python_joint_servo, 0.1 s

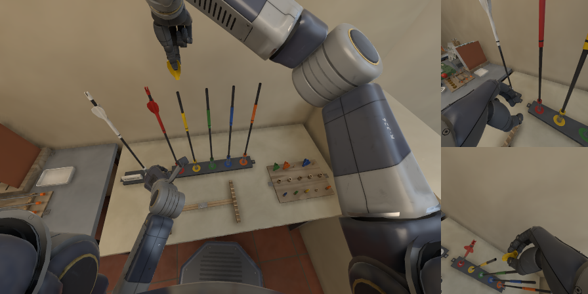R joints -13 110 -70 56 64 -97 53, 525 137 578, -1 0 -100, 98 19 -1, 3, tips 15 36 124, 24 56 125, 6 53 125, -10 43 56, -22 42 51. L joints -1 -20 -19 125 -47 -74 90, 386 215 216, 45 -10 -89, -42 -90 -11, 22, tips 16 -28 125, 24 -66 125, 7 -65 126, -10 -40 66, -21 -39 60. Torso joints 639. Base. Camera 107 4 790, 59 2 -81, 4 -100 0
right.servo_j([-0.226, 1.914, -1.224, 0.984, 1.119, -1.696, 0.932])
right.gripper.move(0.003)
right.move_thumb(0.015, 0.036, 0.124)
right.move_index(0.024, 0.056, 0.125)
right.move_middle(0.006, 0.053, 0.125)
right.move_ring(-0.010, 0.043, 0.056)
right.move_little(-0.022, 0.042, 0.051)
left.servo_j([-0.016, -0.358, -0.326, 2.173, -0.817, -1.289, 1.567])
left.gripper.move(0.022)
left.move_thumb(0.016, -0.028, 0.125)
left.move_index(0.024, -0.066, 0.125)
left.move_middle(0.007, -0.065, 0.126)
left.move_ring(-0.010, -0.040, 0.066)
left.move_little(-0.021, -0.039, 0.060)
torso.move(0.639)
base.move(0.000, 0.000, 0.000)

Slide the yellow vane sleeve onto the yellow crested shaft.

right.servo_j([-0.240, 1.894, -1.235, 0.968, 1.098, -1.669, 0.931])
right.gripper.move(0.000)
right.move_thumb(0.015, 0.047, 0.121)
right.move_index(0.023, 0.052, 0.123)
right.move_middle(0.006, 0.047, 0.122)
right.move_little(-0.021, 0.041, 0.051)
left.gripper.move(0.023)
left.move_middle(0.006, -0.066, 0.126)
left.move_little(-0.021, -0.039, 0.059)
